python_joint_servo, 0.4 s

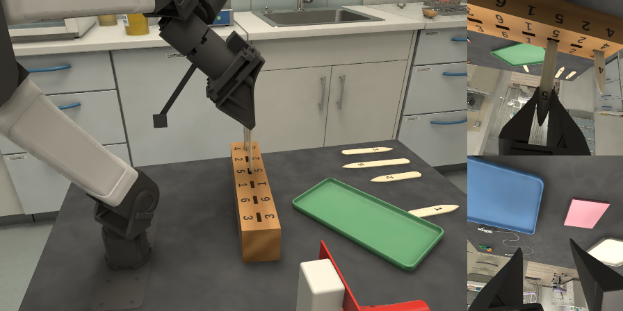R joints 2 -16 119 50 89 -28, 335 -306 122, 44 4 -90, -47 86 -19, 75. L joints -50 -33 127 52 57 -38, 259 428 160, 72 1 -69, -2 100 -1, 19. Camera 205 -132 407, 5 87 -49, 100 -7 -3
right.servo_j([0.040, -0.271, 2.083, 0.874, 1.549, -0.492])
right.gripper.move(0.075)
left.servo_j([-0.872, -0.576, 2.208, 0.913, 0.991, -0.667])
left.gripper.move(0.019)

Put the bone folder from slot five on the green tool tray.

left.servo_j([-0.742, -0.411, 2.062, 0.919, 1.016, -0.224])
left.gripper.move(0.018)
